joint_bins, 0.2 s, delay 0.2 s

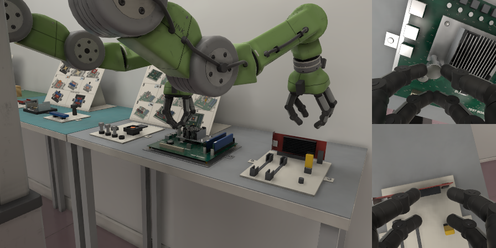R joints 18 -15 61 66 150 105 -130, 568 -336 1020, 42 -7 -90, -17 -99 0, 30, tips 18 -23 147, 18 23 147, -18 23 147, -18 -23 147. L joints -18 -5 61 45 135 130 -101, 496 55 958, -6 -2 -100, 32 -95 0, 13, tips 19 14 146, 18 -15 146, -18 -6 146, -18 4 146. Torso joints 835. Base. Camera -232 -488 1192, 79 56 -25, 58 -82 1

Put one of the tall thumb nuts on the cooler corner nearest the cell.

128 130 123 132 127 129 127 60 128 128 128 128 128 128 128 128 128 128 128 128 128 129 125 132 129 130 160 32 128 131 129 128 124 129 128 124 130 128 132 130 129 128 128 128
